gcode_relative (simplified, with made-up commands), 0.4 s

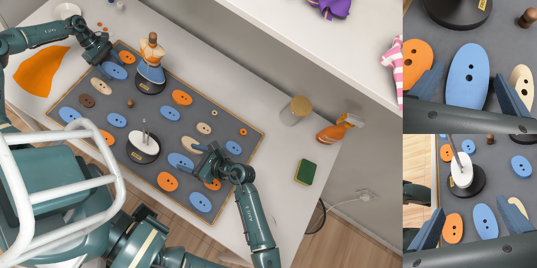R 362 -177 162, 1 77 -64, 100 -2 -1, 75. L 550 269 23, 3 -71 -71, -100 -5 1, 73. Base. Camera 60 -212 1074, 40 4 -92, 51 -84 18

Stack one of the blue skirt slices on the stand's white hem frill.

T2 G91 G1 X0.0 Y-0.4 Z0.1 A0.0 B0.0 C0.0 S66.0
